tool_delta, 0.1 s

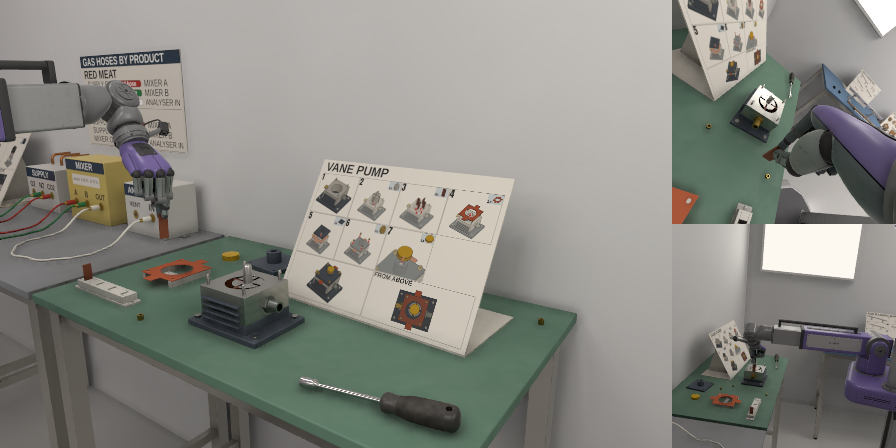R -336 225 990, 0 100 -2, 71 -1 -70, 0, tips 16 46 122, 16 62 122, 7 35 74, -8 29 64, -17 31 56. Base. Camera 1235, 0 25 97, 100 1 0

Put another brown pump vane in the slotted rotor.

R524556491499501495501t500510496i501493499m500499497r500500500l500500501 B500500500
